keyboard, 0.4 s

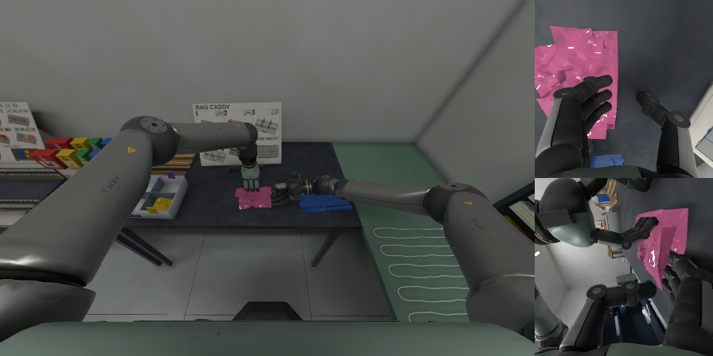R 2 596 440, -98 21 0, 21 98 0, 18, tips 0 27 111, 23 64 147, 0 63 147, -23 63 147. L -67 648 528, 4 100 9, 0 -9 100, 35, tips 0 27 145, 23 -25 146, 0 -25 146, -23 -25 147. Base. Head 0 49. Camera 1428, 0 75 66, 100 0 0

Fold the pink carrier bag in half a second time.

R> z2 L> r12 w1 index 0 -1 1 middle 0 -1 0
